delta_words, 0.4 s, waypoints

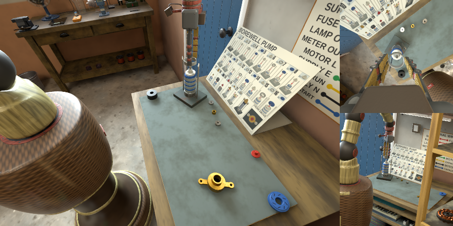R 61 329 631, 0 100 0, -25 0 -97, 52. Base. Camera 555, -5 72 69, 100 8 0

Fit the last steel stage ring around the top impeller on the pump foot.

R down 6 near 1 tipaway 0 close 4 B500500500
